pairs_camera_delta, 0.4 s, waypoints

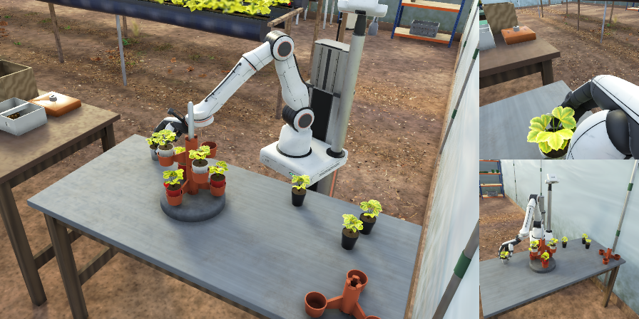R -366 -60 1765, -60 76 24, -34 -51 79, 50, tips 21 29 177, 34 100 178, 9 101 178, -14 58 84, -30 58 76. Base. Camera 967, 4 -85 -53

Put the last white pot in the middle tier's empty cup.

position x=+15 y=-36 z=-36 rotation rx=+0.1 ry=-0.9 rz=-0.5 grip=-15 thumb thumb_x=+2 thumb_y=+10 thumb_z=-2 index index_x=-1 index_y=-6 index_z=-1 middle middle_x=+0 middle_y=-4 middle_z=-1 ring ring_x=-1 ring_y=+3 ring_z=-4 little little_x=+0 little_y=+1 little_z=-4 | base forward=+0 left=+0 turn_left=+0.0
